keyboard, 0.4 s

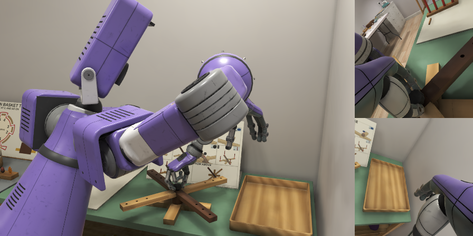R 182 318 934, 0 100 0, 76 0 65, 96, tips 15 -12 123, 21 106 124, 4 106 125, -13 107 122. L 0 607 1249, 0 100 -1, 96 0 29, 23, tips 16 -28 124, 23 -66 125, 6 -64 125, -10 -43 56. Base. Camera 699, 0 26 97, 100 0 0

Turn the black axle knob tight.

L> r1 e11 x15
